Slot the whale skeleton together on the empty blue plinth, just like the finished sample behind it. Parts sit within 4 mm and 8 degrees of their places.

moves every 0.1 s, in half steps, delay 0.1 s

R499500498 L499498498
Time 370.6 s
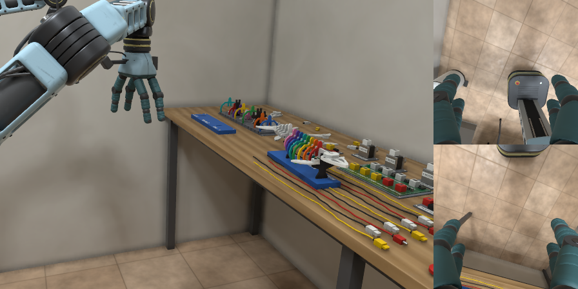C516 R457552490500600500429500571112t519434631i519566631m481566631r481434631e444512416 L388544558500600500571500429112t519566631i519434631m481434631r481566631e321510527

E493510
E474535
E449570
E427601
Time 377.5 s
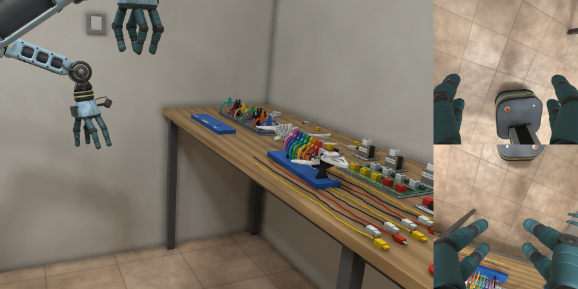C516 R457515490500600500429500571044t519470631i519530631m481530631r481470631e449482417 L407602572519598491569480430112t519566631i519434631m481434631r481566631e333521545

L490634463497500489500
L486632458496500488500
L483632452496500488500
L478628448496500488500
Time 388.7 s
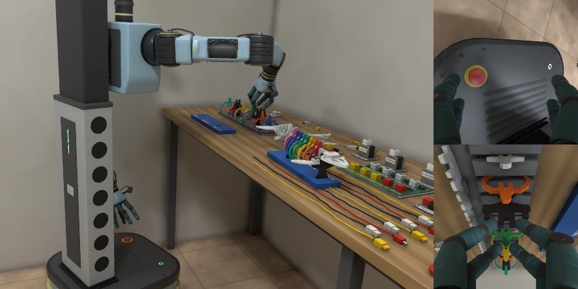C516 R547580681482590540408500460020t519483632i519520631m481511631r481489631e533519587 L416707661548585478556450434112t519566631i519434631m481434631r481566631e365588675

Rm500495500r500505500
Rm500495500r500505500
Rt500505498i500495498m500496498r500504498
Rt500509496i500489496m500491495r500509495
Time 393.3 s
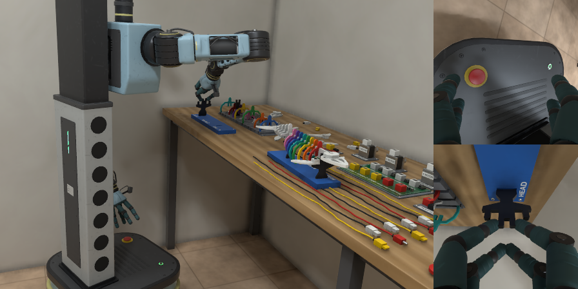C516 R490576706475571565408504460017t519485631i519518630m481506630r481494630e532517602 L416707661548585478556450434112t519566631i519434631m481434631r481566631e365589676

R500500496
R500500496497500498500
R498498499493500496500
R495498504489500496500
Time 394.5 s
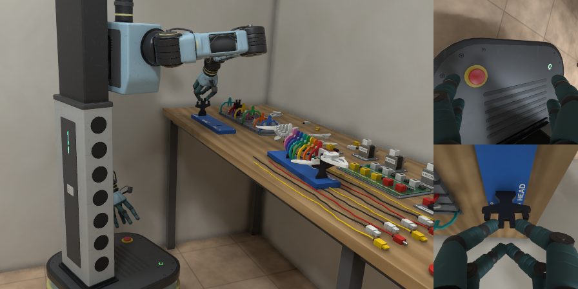C516 R489577709480582554409504459017t519485631i519518630m481506630r481494630e529514611 L416707661548585478556450434112t519566631i519434631m481434631r481566631e365589676

R497502512486500496500
R497504512485500498500
R498506511486500501500
R500506512487500502500
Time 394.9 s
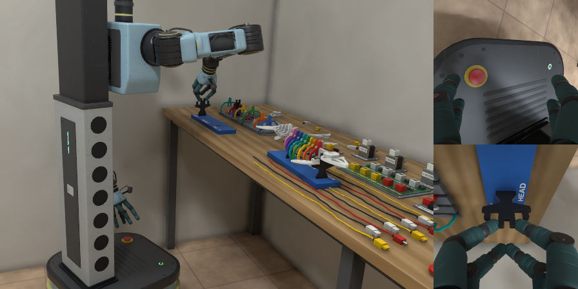C516 R488577711482586547409503459017t519485631i519518630m481506630r481494630e527513617 L416707661548585478556450434112t519566631i519434631m481434631r481566631e365589676

R501506510490500501500
R500506507492500502500
R500506504
R499506502
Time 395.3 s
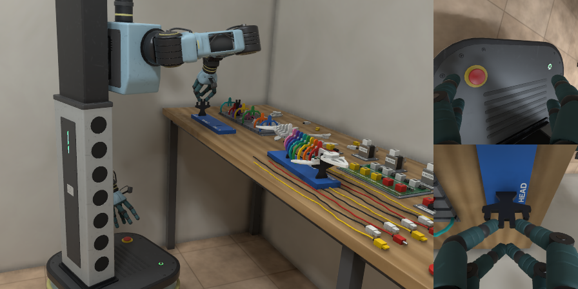C516 R489579713481589541409499459017t519485631i519518630m481506630r481494630e525514621 L416707662548585478556450434112t519566631i519434631m481434631r481566631e365589676

R500504500
hold
hold
Rt500505499i500491498m500493497r500507497
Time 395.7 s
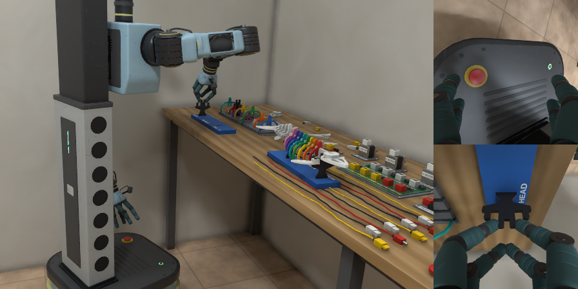C516 R489580713480590540409498459017t519485631i519518630m481506630r481494630e525514621 L416707661548585478556450434112t519566631i519434631m481434631r481566631e365589676

Rt500501500i500501500m500499500r500499500
Rt500498500i500502500m500502500r500498500
Rt500496500i500504500m500504500r500496500
Rt500489500i500510500m500516500r500485500
R498498499t500483500i500516500m500520501r500480501
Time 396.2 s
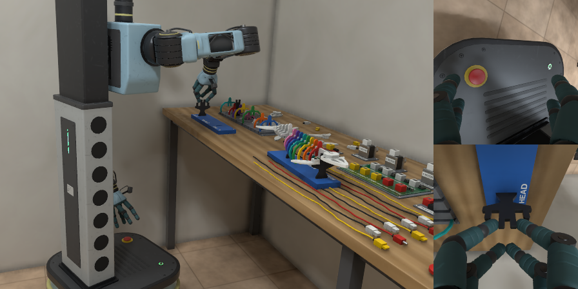C516 R489580713480590540409498459021t519483631i519521630m481508630r481491630e525514621 L416707661548585478556450434112t519566631i519434631m481434631r481566631e365589676

Rt500481500i500519500
Rt500481500i500520500m500511500r500489500
Rt500488500i500511501
Rt500503501i500497501
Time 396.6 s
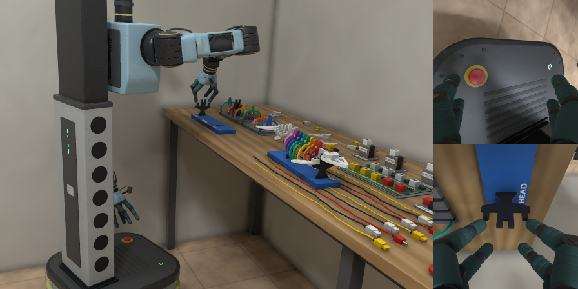C516 R489580713480590540409498459054t518466631i519536630m481526631r481474631e525514621 L416707661548585478556450434112t519566631i519434631m481434631r481566631e365589676

Rt500508501i500490501
Rt500509500i500489500
Rt500505500
hold
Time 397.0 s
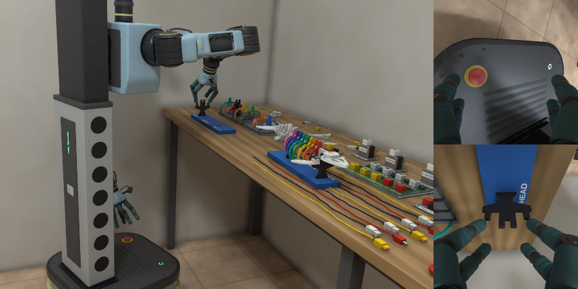C516 R489580713480590540409498459047t518469631i519532631m481528631r481472631e525514621 L416707662548585478556450434112t519566631i519434631m481434631r481566631e365589676

R499494497
R499484497
R507466500
R520446505
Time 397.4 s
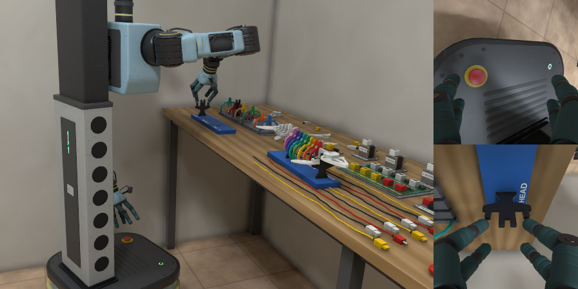C516 R489579713480590540409498459042t518471631i519529631m481528631r481472631e525514621 L416707662548585478556450434112t519566631i519434631m481434631r481566631e365589676

R546442513
R576454524
R602476533
R615490538501502498500
